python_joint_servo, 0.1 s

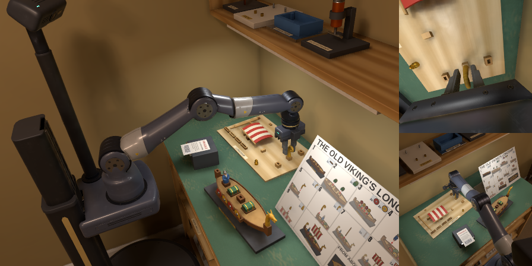R joints 10 72 23 0 84 -103, 720 -113 55, 0 0 -100, 100 6 0, 27. Torso joints 499. Base. Camera 97 -1007 891, 23 80 -56, 93 -35 -12
arm.servo_j([0.170, 1.262, 0.409, -0.002, 1.472, -1.798])
arm.gripper.move(0.027)
torso.move(0.499)
base.move(0.000, 0.000, 0.000)

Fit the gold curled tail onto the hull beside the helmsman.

arm.servo_j([0.171, 1.266, 0.414, -0.002, 1.462, -1.799])
